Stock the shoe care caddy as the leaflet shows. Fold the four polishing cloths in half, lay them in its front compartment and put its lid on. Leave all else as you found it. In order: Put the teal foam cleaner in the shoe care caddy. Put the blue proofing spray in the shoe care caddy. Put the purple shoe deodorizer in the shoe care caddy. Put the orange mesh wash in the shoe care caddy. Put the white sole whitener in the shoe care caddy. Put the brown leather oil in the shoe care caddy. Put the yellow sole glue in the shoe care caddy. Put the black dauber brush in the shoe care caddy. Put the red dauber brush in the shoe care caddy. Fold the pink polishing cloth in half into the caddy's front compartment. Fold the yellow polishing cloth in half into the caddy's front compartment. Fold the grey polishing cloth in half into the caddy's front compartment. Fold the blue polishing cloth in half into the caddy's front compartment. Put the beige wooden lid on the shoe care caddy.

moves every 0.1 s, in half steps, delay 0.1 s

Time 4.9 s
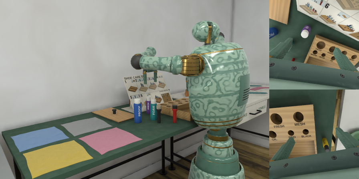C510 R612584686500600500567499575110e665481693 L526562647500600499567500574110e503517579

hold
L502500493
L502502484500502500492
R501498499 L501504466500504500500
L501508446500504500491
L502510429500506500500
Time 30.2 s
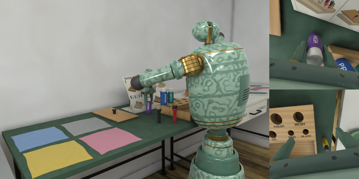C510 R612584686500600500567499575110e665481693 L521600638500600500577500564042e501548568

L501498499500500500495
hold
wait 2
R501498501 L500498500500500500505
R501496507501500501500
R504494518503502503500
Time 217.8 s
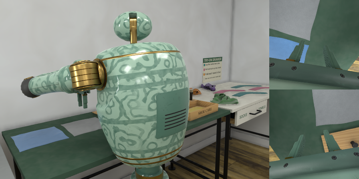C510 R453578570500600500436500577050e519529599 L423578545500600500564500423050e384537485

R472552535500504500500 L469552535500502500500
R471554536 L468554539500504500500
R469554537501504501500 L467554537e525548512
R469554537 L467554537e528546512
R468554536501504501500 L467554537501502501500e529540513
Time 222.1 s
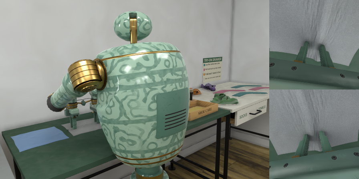C510 R432618595500600501441499581025e503553584 L400617571500600500558500419024e404558499

R501504499499500499493 L500506500499500499494
hold
R501506499500500500495 L501506499500500500495
L500506497
R501506499500500500495 L500506497500500500495
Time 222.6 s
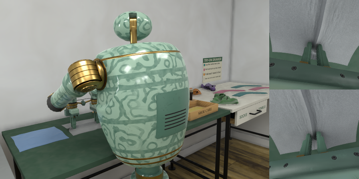C510 R432618595500600501442499581014e503552584 L400617571500600500558500419014e404558499

hold
R501506499499500499497 L501504499499500499497
L500506497
L500506500500498500495
hold
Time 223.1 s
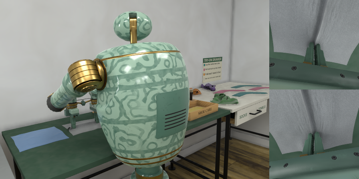C510 R432618595501600501442500581005e503552584 L400617571501600500558500419002e404558499

R500504500
hold
R501506499
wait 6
L499504499
hold
L500506500
hold
hold
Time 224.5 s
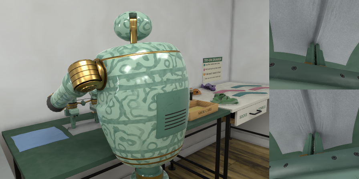C510 R432618595500600501442500581004e503552584 L400617571500600500559500419002e404558499

hold
hold
hold
hold
hold
hold
hold
hold
hold
hold
hold
L499504499
hold
L500506500
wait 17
L500504500
hold
hold
L501506499
hold
hold
hold
hold
hold
hold
hold
hold
R500500500500500500500
hold
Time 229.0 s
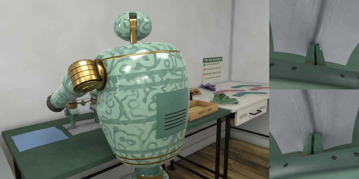C510 R432618595500600501442500581004e503552584 L400617571500600500559500419002e404558499

R500500500500500500495
hold
hold
hold
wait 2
R500500500500500500510
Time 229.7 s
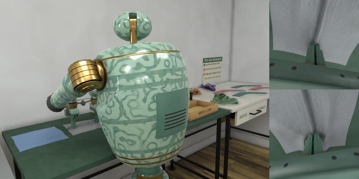C510 R432618595500600501441500581002e503552584 L400617571500600500559500419002e404558499

R500500500500500500507
hold
hold
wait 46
R500500500500500500495
hold
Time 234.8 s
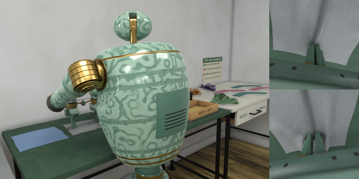C510 R432618595500600501441499581007e503552584 L400617571500600500559500419002e404558499

hold
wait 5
R500500500500500500512
R503500500
R503498500
R501496501
